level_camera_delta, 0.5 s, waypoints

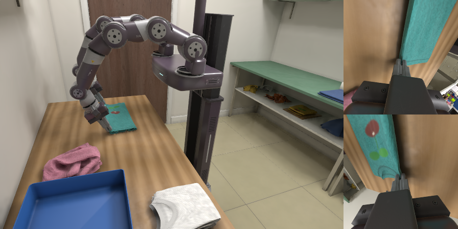R -387 515 1128, 42 89 17, -83 46 -33, 4. L -274 517 841, 42 89 15, 83 -45 32, 4. Base. Camera 1326, 2 45 89, 100 -5 0

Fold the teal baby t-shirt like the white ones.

R496500499499500503518 L496499499499500503518 B500500500
